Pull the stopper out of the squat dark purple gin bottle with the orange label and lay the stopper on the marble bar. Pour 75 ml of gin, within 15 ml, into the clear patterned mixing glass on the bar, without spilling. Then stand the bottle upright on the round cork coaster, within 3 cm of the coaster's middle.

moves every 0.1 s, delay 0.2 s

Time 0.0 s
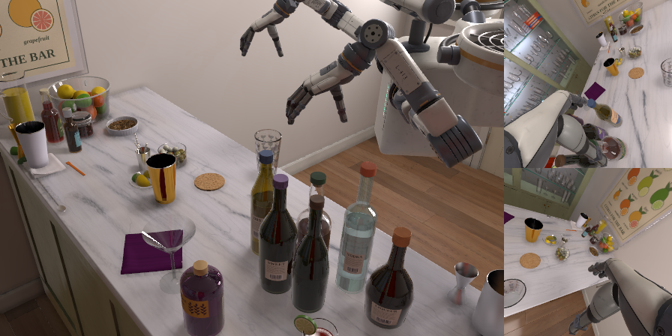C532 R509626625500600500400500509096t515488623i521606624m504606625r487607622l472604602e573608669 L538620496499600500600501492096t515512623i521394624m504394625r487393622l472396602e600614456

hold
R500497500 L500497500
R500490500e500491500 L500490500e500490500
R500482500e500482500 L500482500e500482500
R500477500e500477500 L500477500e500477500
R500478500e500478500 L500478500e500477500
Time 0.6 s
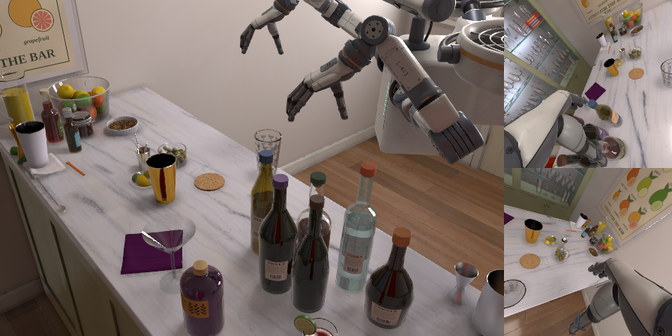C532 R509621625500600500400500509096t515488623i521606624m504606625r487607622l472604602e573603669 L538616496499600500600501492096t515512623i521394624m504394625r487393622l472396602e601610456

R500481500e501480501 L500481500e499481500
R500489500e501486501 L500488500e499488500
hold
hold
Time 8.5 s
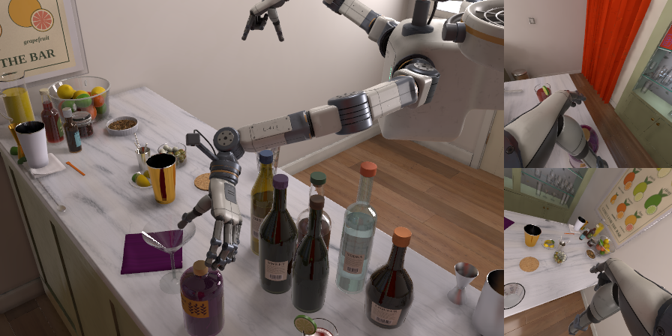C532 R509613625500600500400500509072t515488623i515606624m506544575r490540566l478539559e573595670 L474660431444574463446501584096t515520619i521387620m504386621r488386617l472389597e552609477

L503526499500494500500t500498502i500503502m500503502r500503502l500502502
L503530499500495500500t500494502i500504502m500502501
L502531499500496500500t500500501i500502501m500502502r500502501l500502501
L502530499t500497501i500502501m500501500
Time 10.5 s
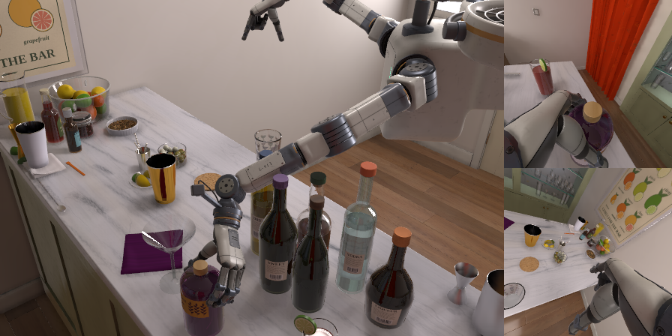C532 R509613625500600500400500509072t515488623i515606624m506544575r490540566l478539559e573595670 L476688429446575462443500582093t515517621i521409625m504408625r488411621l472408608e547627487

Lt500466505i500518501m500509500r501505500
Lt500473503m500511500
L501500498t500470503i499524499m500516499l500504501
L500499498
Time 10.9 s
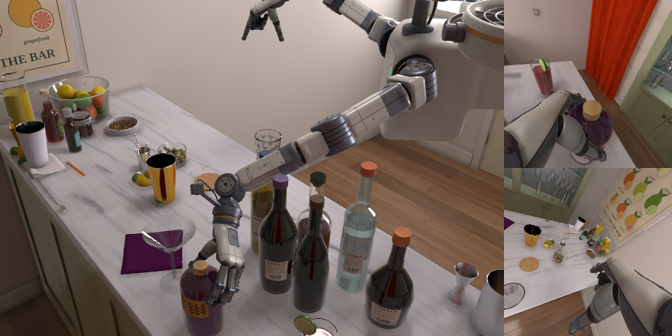C532 R509613625500600500400500509072t515488623i515606624m506544575r490540566l478539559e573595670 L476688430446575462443500582085t516506624i521406626m504405626r488408622l473409608e547627487

L500497498r500506500
L500493499500499501500r500507500
L500489499500498501500
L500485499
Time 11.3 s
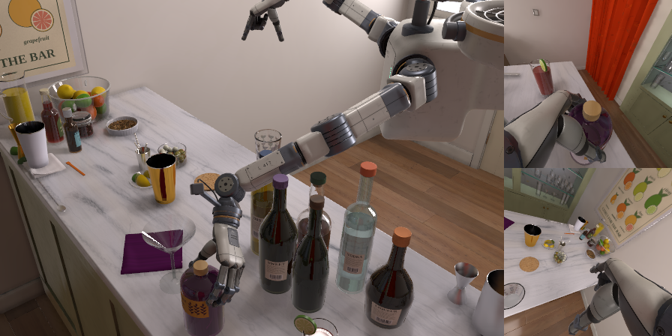C532 R509613625500600500400500509072t515488623i515606624m506544575r490540566l478539559e573595670 L476687430446575462442500582085t514507624i520408625m504406626r487409622l473413609e547627486

L500483500500499500500
L501484501500499500500
L501488501
hold
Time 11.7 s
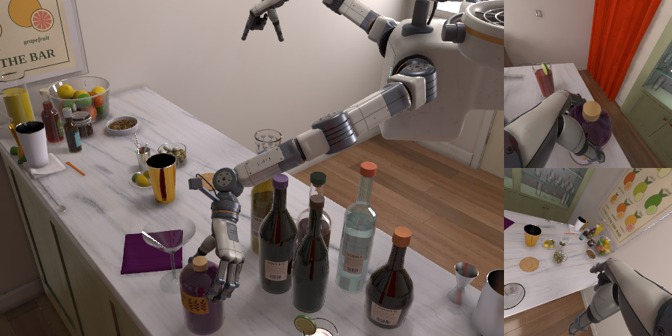C532 R509613625500600500400500509072t515488623i515606624m506544575r490540566l478539559e573595670 L476683429447575460441500580085t513507624i520408625m503406626r487409622l473413609e547624485

Lt504470503
hold
hold
hold
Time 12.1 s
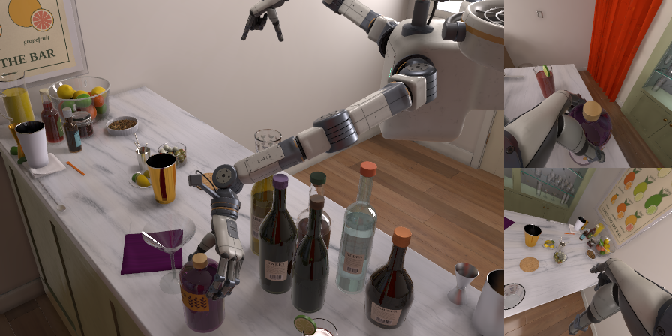C532 R509613625500600501400500509072t515488623i515606624m506544575r490540566l478539559e573595670 L476682429447575460441500580085t514507624i520408625m503406626r487409622l473413609e548623484

hold
L501495502
hold
hold
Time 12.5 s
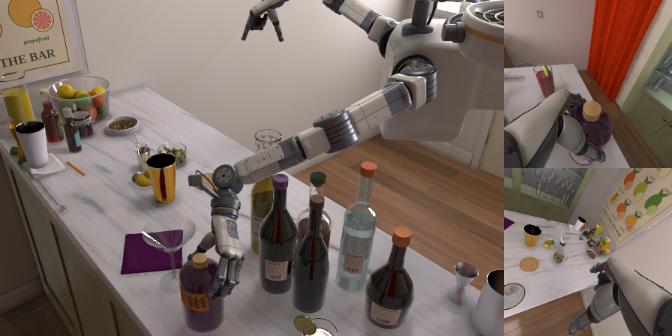C532 R509613625500600501400500509072t515488623i515606624m506544575r490540566l478539559e573595670 L476682430447575460441500580085t514507624i520408625m503406626r487409622l473413609e548623484

Lt503472503i500523499r502507500
hold
R501499501
R501495501e500496500 L501492501e499492500
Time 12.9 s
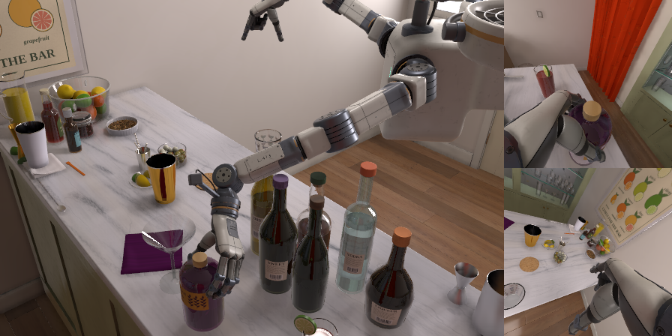C532 R509613625500600501400500509072t515488623i515606624m506544575r490540566l478539559e573595670 L476681430447575460441500580085t514507624i520408625m503406626r487409622l473413609e548623484

R501487501e500488500 L501484501e499484500
R501479501e500480500 L501475501e500477499
R502474501e499476499 L502470501e501474497
R502473501e499476499 L501468501e501472497
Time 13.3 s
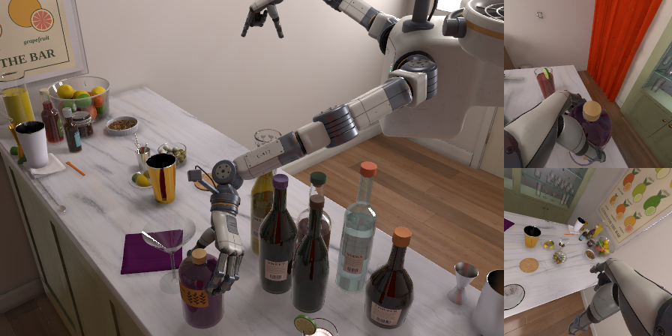C532 R509608625500600500400500509072t515488623i515606624m506544575r490540566l478539559e573590669 L475676430446575460441500580085t514507624i520408625m503406626r487409622l473413609e547617484

R501476501e500477499 L501471501e500474498
R501478501e500477500 L501474501e500476499
R501483501e501480501 L502480501e499480501
R501490501e501487501 L501487501e499487502
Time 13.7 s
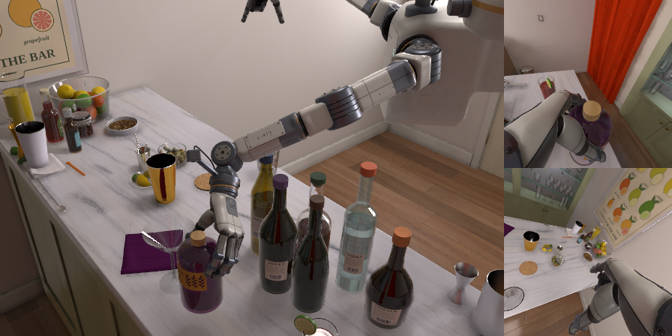C532 R509597625500600501400500509072t515488623i515606624m506544575r490540566l478539559e573580669 L476665430447575460440500580085t515507624i520408625m503406626r487409622l473413609e548607484

Lt503473504
hold
hold
Lt503472504
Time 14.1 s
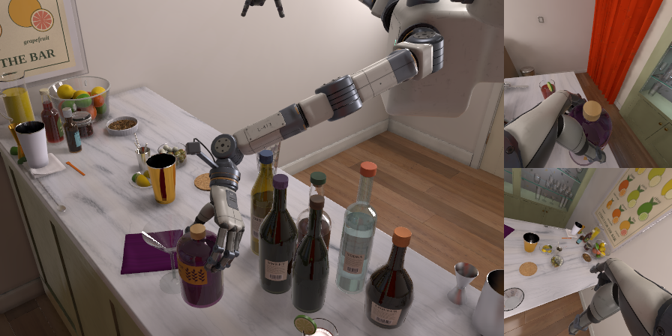C532 R509595625500600501400500509072t515488623i515606624m506544575r490540566l478539559e573576670 L476663430447575460441500580087t515509624i520408625m503406626r487409622l473413609e547604485

R502499501
L501494501500501500500
L502492501500503500500
L503487501500506500500
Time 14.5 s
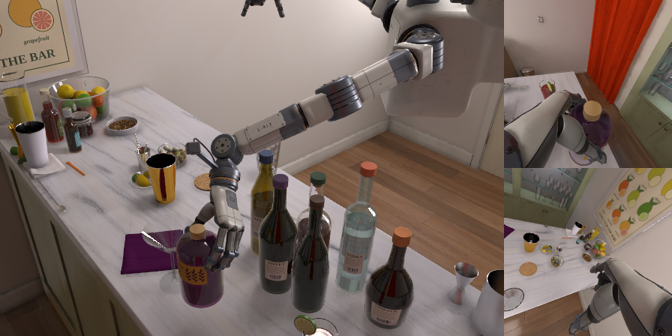C532 R509595625500600501400500509072t515488623i515606624m506544575r490540566l478539559e573576670 L475663430446575461441500581087t515509624i520408625m503406626r487409622l473413609e548603484

L505482501500510500500
L506478502500515500500t501473504i499524499
L506475503500518501500
L506473503500519501500
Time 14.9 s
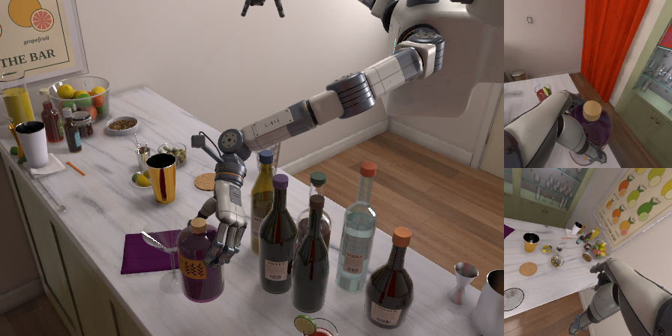C532 R509595625500600500400500509072t515488623i515606624m506544575r490540566l478539559e573576670 L477657430441575469454501589087t515509624i520408625m503406626r487409622l473413609e555597474

L506472503500520501500
R501500501 L506472503500519500500
R501501500t500501500i500499500 L505472503501519500500t501473504
R500504499 L504472504501519501500
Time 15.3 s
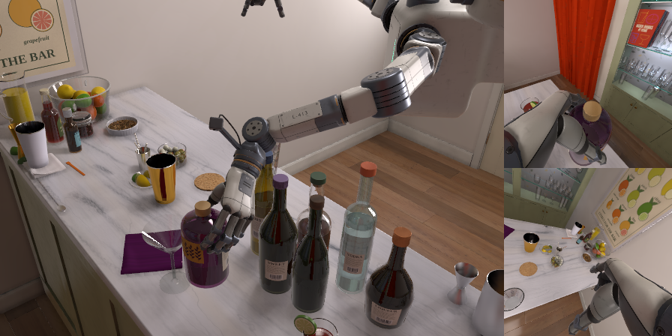C532 R509595625500600500400500509072t515488623i515606624m506544575r490540566l478539559e573576670 L479648431435575486480501598087t514510624i520408625m503406626r487409622l473413609e570592464

R499506497500499500500t500503501i500497501 L504473506500519501500
R499508496t500501501i500499501 L504476513500520501500
R499510495500498500500t500503501i500497501 L504480521500520501500
R498512493 L503484532500519500500
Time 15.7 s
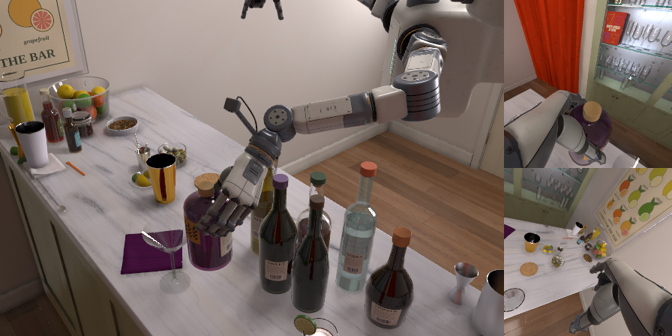C532 R508597623500600501400500508069t515490624i515603624m506544575r490540566l478539559e572577669 L480638435434574506509500600087t514509624i520408625m503406626r487409622l473413609e582591458

R497514492500498500500t500502500 L502487540500519500500
R497514492500498500500t500504501i499500500 L502490545501519500500
R497515492499498500500t500511502i500494501m500500498r500500498l501500499 L502491547501519500500
R497514491499498501500t500505501i500499500m500500499r500500499l501500500 L502491548500519500500
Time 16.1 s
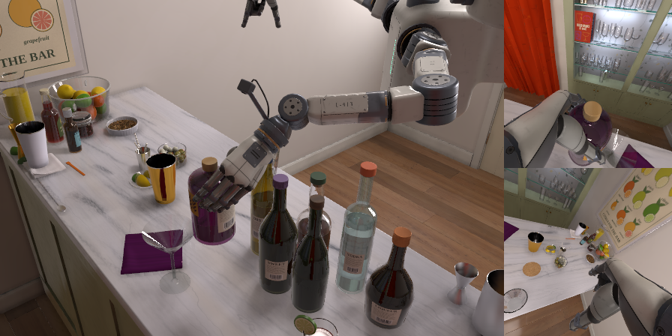C532 R506603619500600501400500505063t515493624i515598626m506544575r490540566l478539559e570579668 L481634451438575524537500593087t513509624i520408625m503407626r487409622l473413609e588592457

R498514492500498500500t500514502i500489502m500500498r500500498l500500498 L502491547500519501500
R498514491500498500500t500497499i500503499m500500501r500500501l500500501 L502490547501520501500t503473504
R497515491500498500500t500507501i500492501m500500499r500500499l500500499 L502491547501520500500
R497514491500498500500t500495498i500505498m500500501r500500501l500500501 L501491547500519500500
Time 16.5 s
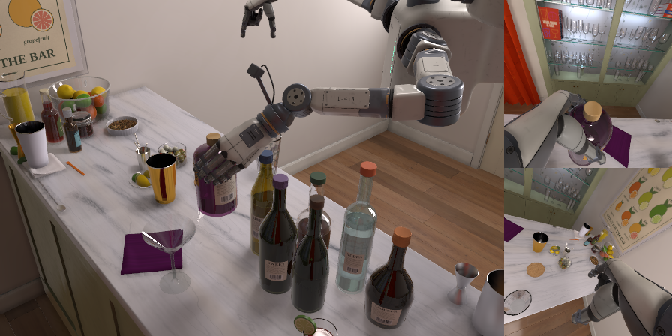C532 R505609615500600500400500502048t515504626i515591628m506544573r490540565l479539558e568582667 L481632472447574541562500578087t513509624i520408626m503407626r487409622l473413609e588592457

R497514492500498500500t500498498i500503498m500500501l500500501 L501491547500519500500
R497514492499498501500t500496498i500504498 L501493546500519500500
R497514491499498501500 L502496545500518500500
R497514491500498500500t500510501i500491501m500500499r500500499l500500499 L503504546501517500500e485495506
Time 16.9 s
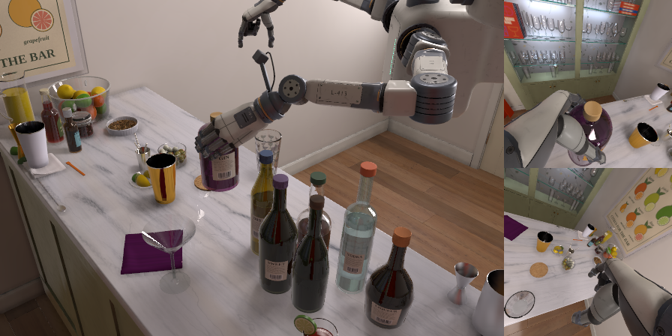C532 R503616611500600500400500499053t515501624i515594625m506544574r490540566l479539559e566584666 L481630493462575554582500558086t514509624i520408625m503407626r487409622l473413609e584591458

R497514491500498500500t500502500i500498500m500500501r500500501l501500500 L503512544501515500500e482496507
R497515491500498500500t500510500i500492500m500500499r500500499l500500499e496503496 L504521542500514500500e480497507
R497515491500498500500t500498499i500500497m500500501r500500501l500500501 L505527542500514500500
R497513492500498500500t500502495i500497495 L505530541501513500500
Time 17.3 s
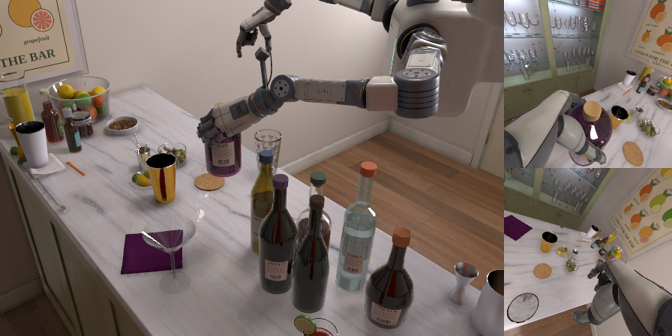C532 R501622607500600500400500496045t515506625i515589626m506544574r490540566l479539559e564587664 L482637513476575562593500536086t514509624i520408626m503407626r487409622l473413609e576590460

R497514491500498500500t500506500i500494501m500500499r500500499l501500500 L505532541500512500500
R497515491500498500500t500499498i500500497m500500499r499500500 L505532542500512501500
R497514491499498501500t500501493i500499492m500499500r499500500 L505530542501513501500
R498514491499498501500i500501492m500500501r500500501 L505530542500513500500
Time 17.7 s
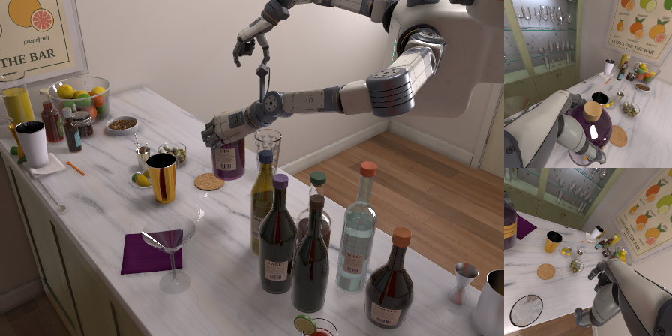C532 R499629603500600501400501493038t516510623i515583624m506544574r490540565l479539559e561589662 L484652531488574566598500517086t514509624i520408625m503407626r487409622l473413609e565593466

R497514491500498500500t499503493i499499495 L505530542500513500500
R497513491500498500500t500507498i501494499m500500499r500500499 L505531540500512500500
R497512492500498500500t500502496i500497494m500501500r500500499 L504532537500511500500
R499510494t500502499i500498500m500500499 L502530530500509501500
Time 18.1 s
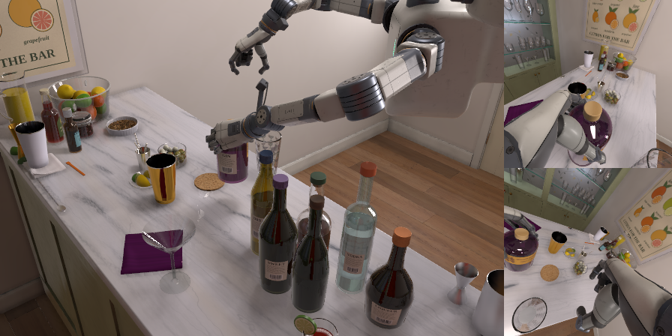C532 R498635599500600500401500490035t515512615i515581615m506543574r490540566l479539559e559592659 L486667550502574567600500497086t514509624i520408625m503407626r487409622l473413609e553600476

R499508495500499501500t500508498i500493499m500500498r500500498l500500498 L500529522500506501500
R499505496t500501499i500499499m500499500r500500501l500500501 L499526512500503500500
R500503497500499500500t500506499i501493496m500500499r500500499l500500499 L499522504
R500502498t501510498i502490495m500500497r500500497l500500498 L498516500
